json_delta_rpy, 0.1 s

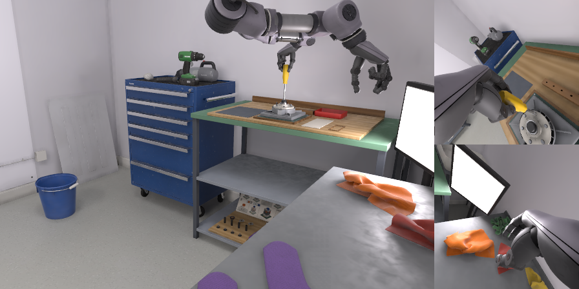R 380 -400 1120, 0 0 -100, 98 -18 0, 41, tips 15 19 124, 23 75 126, 5 75 125, -11 40 66, -27 38 59. L 438 463 1108, -5 -2 -100, 50 -87 0, 20, tips 15 -28 124, 22 -64 125, 5 -62 125, -12 -43 56, -28 -40 50. Base. Camera -207 -1330 1243, 15 95 -29, 99 -15 1

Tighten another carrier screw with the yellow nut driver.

{"left": {"position": {"x": 0.3, "y": -0.3, "z": -1.5}, "rotation": {"roll": -0.5, "pitch": -0.1, "yaw": -2.0}, "grip": 0.05}}
